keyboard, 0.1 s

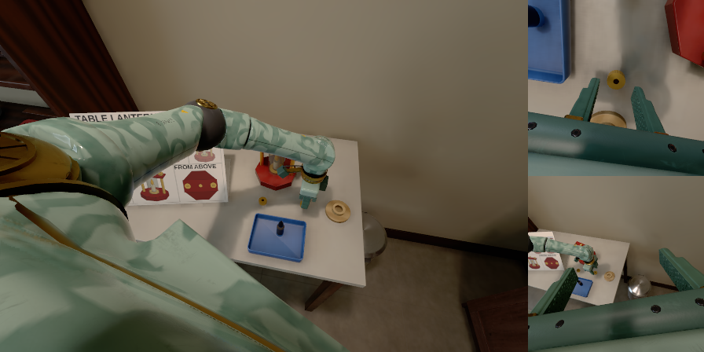R 367 41 81, -11 50 86, 97 -11 20, 110. L 133 638 389, 0 100 -1, 25 1 97, 44. Base. Head 37 53. Camera 1488, 0 80 60, 100 0 0

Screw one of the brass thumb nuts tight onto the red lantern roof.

L> f9 s1
